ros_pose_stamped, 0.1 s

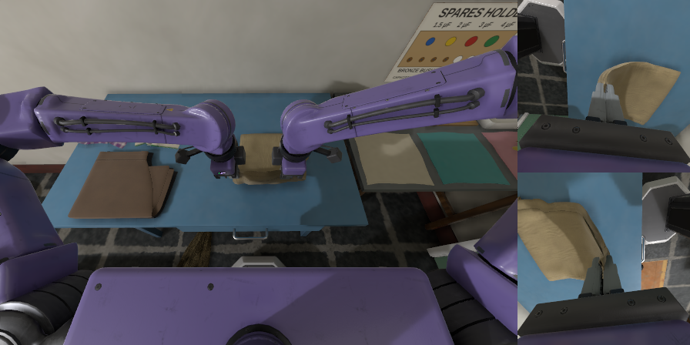R 380 -74 975, 10 4 -99, -100 0 -10, 8. L 380 69 977, 9 -9 -99, 100 0 9, 4. Base. Head 0 60. Camera 118 0 1434, 50 0 -87, 0 -100 0
right_pose: {position: {x: 0.3803, y: -0.0745, z: 0.9750}, orientation: {x: -0.709, y: 0.704, z: -0.021, w: 0.047}}
right_gripper: {position: 0.0078}
left_pose: {position: {x: 0.3796, y: 0.0691, z: 0.9769}, orientation: {x: 0.707, y: 0.704, z: 0.000, w: 0.067}}
left_gripper: {position: 0.0042}
base: {forward: 0.0000, left: 0.0000, turn_left: 0.000}
head: {pan: 0.000, tilt: 1.047}

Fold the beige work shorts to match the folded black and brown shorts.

right_pose: {position: {x: 0.3795, y: -0.0753, z: 0.9753}, orientation: {x: -0.708, y: 0.704, z: -0.022, w: 0.044}}
right_gripper: {position: 0.0045}
left_pose: {position: {x: 0.3790, y: 0.0701, z: 0.9771}, orientation: {x: 0.707, y: 0.704, z: 0.001, w: 0.065}}
left_gripper: {position: 0.0010}
base: {forward: -0.0573, left: 0.0000, turn_left: 0.000}
